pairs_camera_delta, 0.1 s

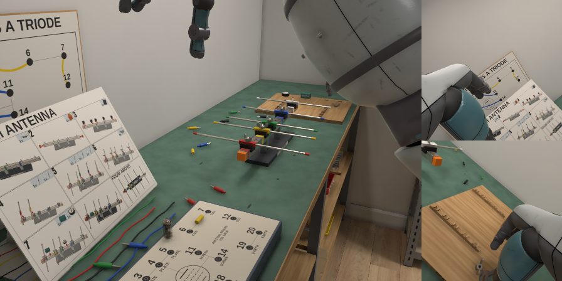R 564 -212 1685, -4 93 37, -98 -11 19, 26, tips 22 26 153, 22 90 155, 9 55 93. L -71 -180 581, -34 75 57, 72 59 -35, 119, tips 21 14 152, 30 -130 154, 6 -130 154. Base. Camera 498, 0 -93 -37

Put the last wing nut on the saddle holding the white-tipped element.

R: position x=+0 y=+15 z=+6 rotation rx=+0.0 ry=-0.2 rz=-0.1 grip=-1 thumb thumb_x=+0 thumb_y=+0 thumb_z=+0 index index_x=+0 index_y=+0 index_z=+0 middle middle_x=+0 middle_y=+0 middle_z=+0 | L: position x=+0 y=+0 z=+0 thumb thumb_x=+0 thumb_y=+0 thumb_z=+0 | base forward=+0 left=+0 turn_left=+0.0
